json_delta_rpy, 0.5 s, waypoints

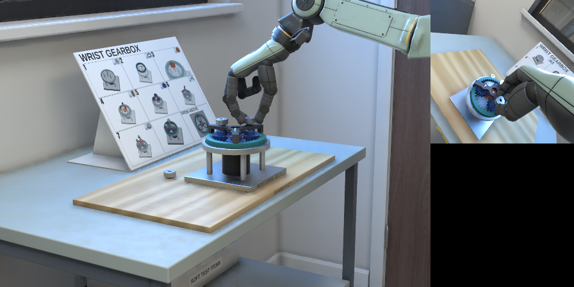R 463 90 145, 1 1 -100, 89 46 1, 16, tips 18 39 148, 31 74 150, 8 73 149, -13 50 70. Camera -422 1288 451, 62 -75 -24, -78 -63 -2

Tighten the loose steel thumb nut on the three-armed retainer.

{"arm": {"position": {"x": 0.7, "y": 1.7, "z": 0.0}, "rotation": {"roll": -0.3, "pitch": -0.2, "yaw": -29.2}, "grip": 0.01, "thumb": {"thumb_x": 4.3, "thumb_y": 17.0, "thumb_z": -5.3}, "index": {"index_x": -1.6, "index_y": -8.7, "index_z": -2.3}, "middle": {"middle_x": 0.1, "middle_y": -6.7, "middle_z": -2.5}, "ring": {"ring_x": 0.0, "ring_y": 0.8, "ring_z": -2.1}}}
